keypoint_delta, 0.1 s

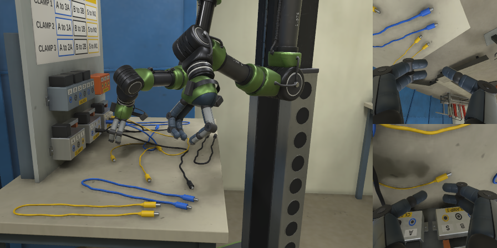R -241 346 1095, -26 96 -9, 3 -9 -100, 26, tips 0 -22 129, 12 22 131, -12 21 131. L 0 223 714, -28 94 -21, 67 3 -74, 26, tips 0 22 130, 12 -21 131, -12 -21 131. Base. Camera 405, 0 25 97, 100 -1 0

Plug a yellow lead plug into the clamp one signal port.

R489504506520505473541498477t500500500i500500499m500501500 L500500500497500503503500497t500500500i500500500m500500500 B500500500
